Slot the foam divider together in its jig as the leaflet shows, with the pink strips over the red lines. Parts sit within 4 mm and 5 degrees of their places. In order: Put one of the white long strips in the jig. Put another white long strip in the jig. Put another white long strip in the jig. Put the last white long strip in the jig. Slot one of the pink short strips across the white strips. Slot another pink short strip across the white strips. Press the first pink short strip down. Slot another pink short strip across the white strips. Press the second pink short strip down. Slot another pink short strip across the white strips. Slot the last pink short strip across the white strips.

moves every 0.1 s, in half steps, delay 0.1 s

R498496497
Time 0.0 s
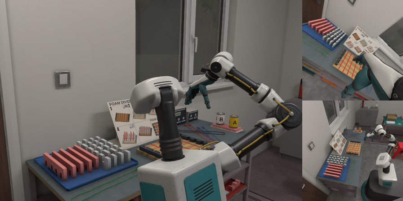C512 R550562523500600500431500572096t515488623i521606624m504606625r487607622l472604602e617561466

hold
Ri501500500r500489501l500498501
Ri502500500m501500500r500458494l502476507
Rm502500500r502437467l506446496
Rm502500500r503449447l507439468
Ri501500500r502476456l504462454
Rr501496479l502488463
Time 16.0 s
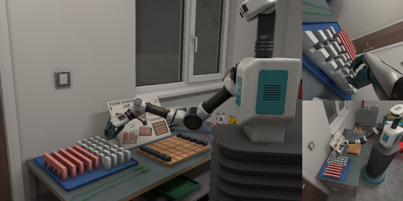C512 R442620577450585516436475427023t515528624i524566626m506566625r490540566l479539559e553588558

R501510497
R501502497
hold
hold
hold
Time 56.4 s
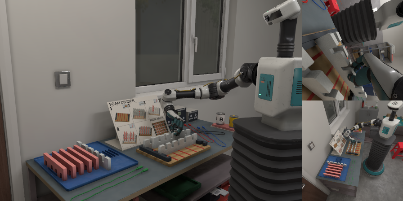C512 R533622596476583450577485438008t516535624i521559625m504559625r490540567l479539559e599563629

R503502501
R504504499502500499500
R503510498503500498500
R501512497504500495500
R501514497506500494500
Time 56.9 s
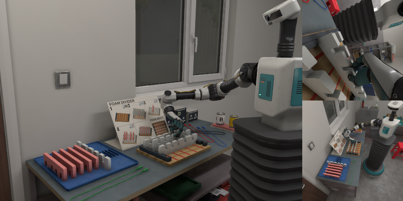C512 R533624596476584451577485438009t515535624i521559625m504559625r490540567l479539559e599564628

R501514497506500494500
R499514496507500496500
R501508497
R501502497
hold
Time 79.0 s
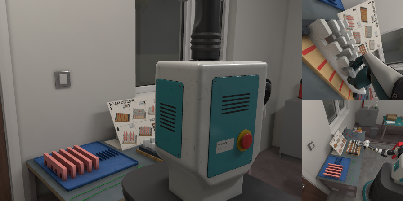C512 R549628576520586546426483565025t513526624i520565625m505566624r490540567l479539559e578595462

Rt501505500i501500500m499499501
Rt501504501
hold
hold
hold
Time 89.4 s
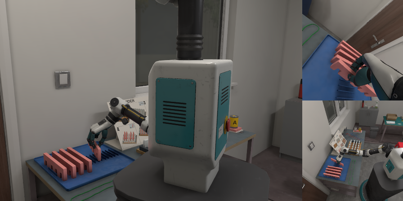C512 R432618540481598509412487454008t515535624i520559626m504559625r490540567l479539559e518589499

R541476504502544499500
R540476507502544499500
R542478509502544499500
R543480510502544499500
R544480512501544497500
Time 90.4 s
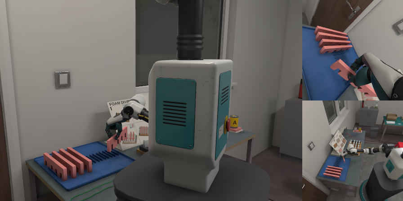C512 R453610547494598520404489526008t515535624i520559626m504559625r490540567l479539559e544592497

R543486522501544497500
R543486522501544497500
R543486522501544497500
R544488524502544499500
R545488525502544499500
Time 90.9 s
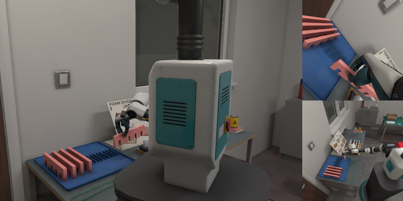C512 R465607553504598521422490562008t515535624i520559626m504559625r490540567l479539559e550591497

R546488527502544499500
R545490528501544497500
R545490528501544497500
R543490529499544498500
R547490531500544500500
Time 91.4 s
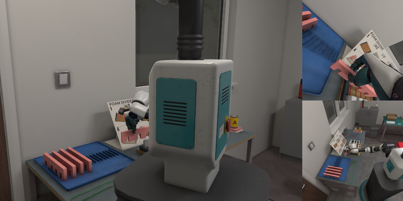C512 R475605560511598518446490584008t515535624i520559626m504559625r490540567l479539559e551590499

R548492533500544500500
R548492533502544499500
R546492534500544500500
R546494534500544500500
R547494536500544500500
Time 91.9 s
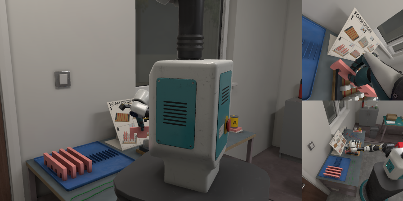C512 R488604569517598512484491598008t515535624i520559626m504559625r490540567l479539559e551586503

R549494537499544498500
R549494537499544498500
R549496537500544500500
R550496539500544500500
R550496539500544500500
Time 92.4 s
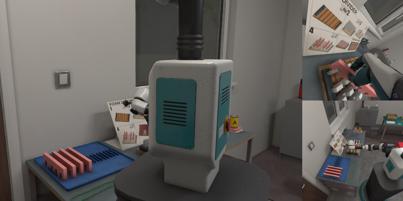C512 R500604578520598504521492597008t515535624i520559626m504559625r490540567l479539559e548582507

R551498541500544500500
R551500541500544500500
R551502541501542502500
R551502541501544502500
R551504541500542500500
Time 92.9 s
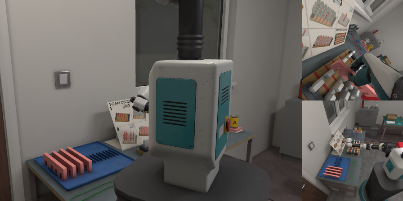C512 R511605588519598497551492586008t515535624i520559626m504559625r490540567l479539559e544579510

R544508538500538500500
R535514527500528500500
R523514516500520500500
R513510506500510500500
hold
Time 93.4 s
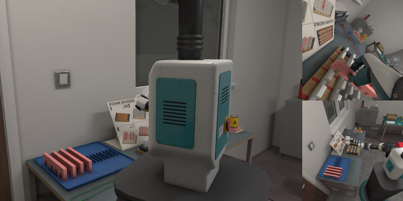C512 R520608595517598491572494570008t515535624i520559626m504559625r490540567l479539559e536576513

hold
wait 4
R502496499
R503498498503496501500
R503498498
R503500498503494501500
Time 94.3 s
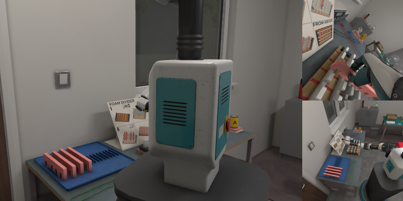C512 R520609596517598492571493570008t515535624i520559626m504559625r490540567l479539559e537576513

R503500498501494502500
R503504498501494502500
R503516498
R503532498
R501542497
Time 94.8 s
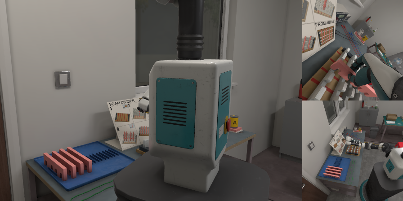C512 R521610596516599495568493573008t515535624i520559626m504559625r490540567l479539559e540577512

R501544497
R499544496
R499544496
R501540497
R501532497
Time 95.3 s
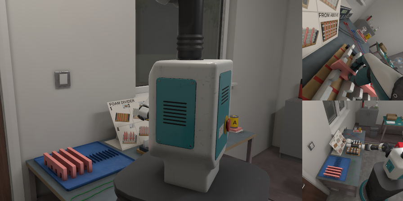C512 R521622596516598494568493573008t515535624i520559626m504559625r490540567l479539559e538580510

R501518497
hold
hold
hold
Rt499490500i500507500m500509500
Rt498485499i499507500m500508499
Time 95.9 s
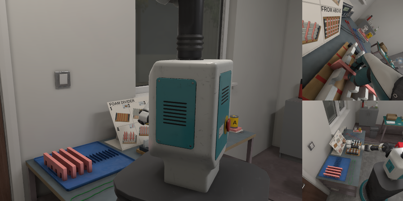C512 R521627596516599494568493573009t515535624i520559626m504559625r490540567l479539559e536581509

Rt498483499i499507500m501508499
Rt499494500i500505500m500503500
Rt500503501i501501500m500500501
Rt501507501i501499500
hold
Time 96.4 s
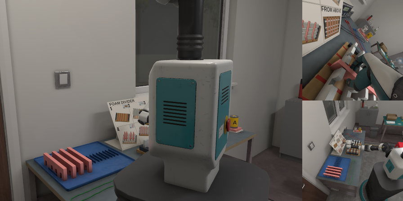C512 R521627596516599494568493573031t514522624i520568625m505568624r490540567l479539559e536581509

Rt500503500
hold
hold
R501480497t501500500i503500500m502500500
R501462497
R501448497
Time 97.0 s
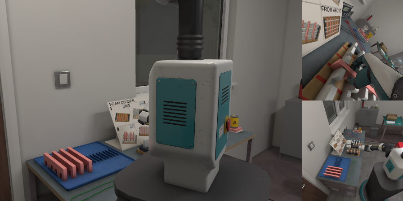C512 R521626596516598494568493573024t514527624i521566625m505567625r490540567l479539559e537581509

R501448497
R501464497
R501482497
hold
hold
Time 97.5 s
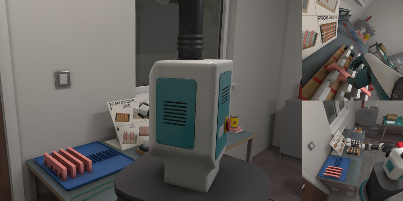C512 R521618596516599495568493573024t515527624i524566625m507567625r490540567l479539559e539579511

B500500501
B502504509
B505510524
B509518542
B512524555
B514528564
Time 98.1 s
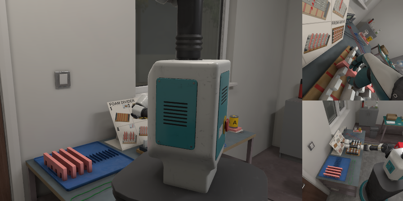C512 R506618593516599495564493577024t515527624i524566625m507567625r490540567l479539559e529579509

B514529568
B514529568
B512526560
B510521549
R507496500 B507515535
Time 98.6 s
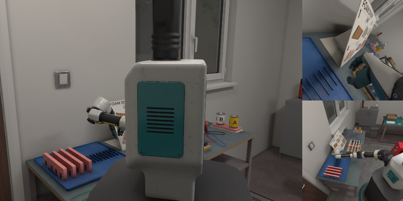C512 R448617574518598500544493590024t515527624i524566625m507567625r490540567l479539559e491579498

B503507517
hold
hold
hold
hold
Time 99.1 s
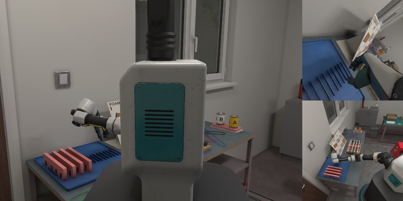C512 R435618567517599500538493592024t515527624i524566625m507567625r490540567l479539559e482579494

hold
hold
hold
hold
hold
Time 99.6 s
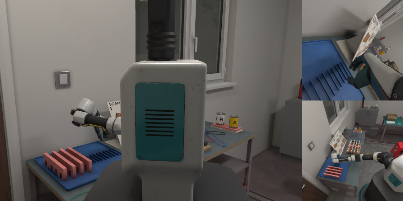C512 R434617567517598501538493592024t515527624i524566625m507567625r490540567l479539559e482579494

hold
R489488491503504508500
R475480480505510516500
R460480471508516523500
R452486467510522527500
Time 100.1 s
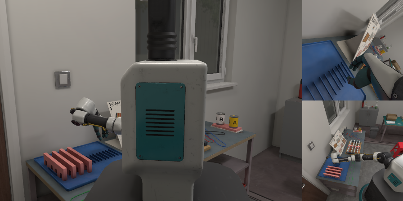C512 R432616565513599502541493591024t515527624i524566625m507567625r490540567l479539559e482579493

R445494464513524530500
R444498462515524531500
R443504461515522531500
R441508462517522530500
R441512462519522528500
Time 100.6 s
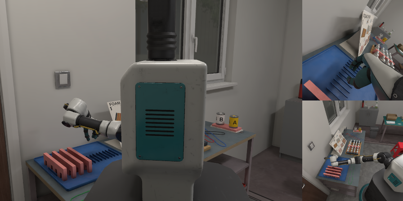C512 R419615558490599512558496581024t515527624i524566625m507567625r490540567l479539559e476583488

R444516462519524528500
R448518465519522526500
R453520469518518524500
R465522475514514517500
R476520482509510511500
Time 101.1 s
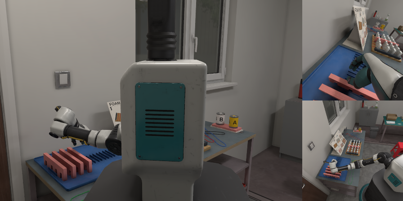C512 R403620550471590532573499568024t515527624i524566625m507567625r490540567l479539559e467589475

R491510489506504506500
R498502494
hold
hold
hold
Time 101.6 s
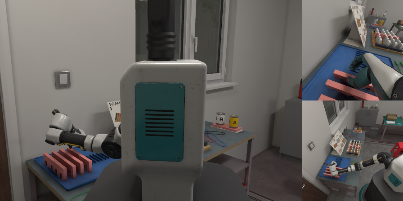C512 R401623548469588536575500566024t515527624i524566625m507567625r490540567l479539559e466589473

hold
hold
R502496499
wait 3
R501504497498502501500
R499514498
R499524498
R499526498
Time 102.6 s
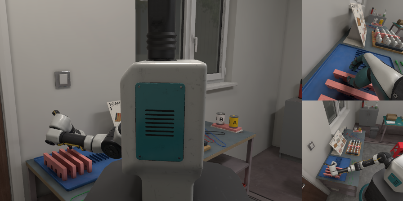C512 R401624548469588535576501565024t515527624i524566625m507567625r490540567l479539559e465589473

R502526499
R504522499
hold
R504502499
R502496499
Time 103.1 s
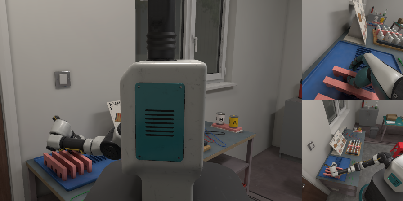C512 R401631549469588535576501565024t515527624i524566625m507567625r490540567l479539559e465590472

hold
hold
Rt501507500i497493500m497493500
hold
Rm498494500
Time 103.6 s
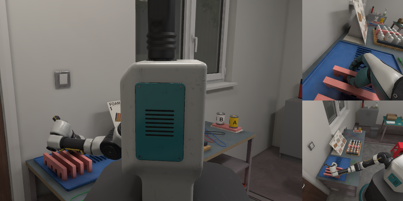C512 R401631549469588535576501565015t516532624i521561626m504562625r490540567l479539559e464590472

hold
Rt500504500i500497499m501497500
Rt500506499m501497500
Rt500507499i501496499m501496500
Rt500509498
Rt500509498m499497499
Rt499509497m499497498
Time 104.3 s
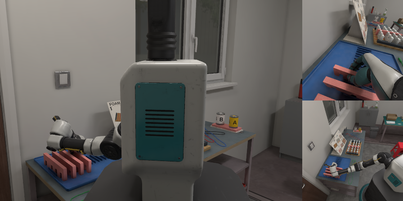C512 R401631549469588535576501565010t516534625i522560626m505559626r490540567l479539559e464590472

hold
hold
hold
R503480498
R503462498
